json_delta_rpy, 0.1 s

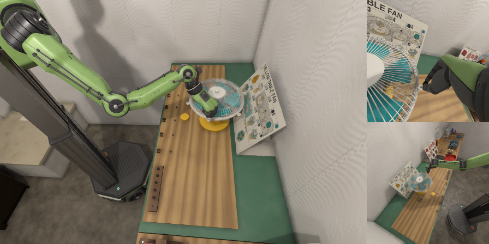R 538 -513 230, 2 0 -100, 30 -95 0, 0, tips 15 37 125, 16 59 125, 7 45 63, -10 43 56. Base. Camera 190 -933 887, 28 54 -79, 84 -53 -7

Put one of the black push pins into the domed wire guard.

{"arm": {"position": {"x": -0.3, "y": 0.1, "z": -2.7}, "rotation": {"roll": 0.2, "pitch": 0.1, "yaw": 0.0}}}
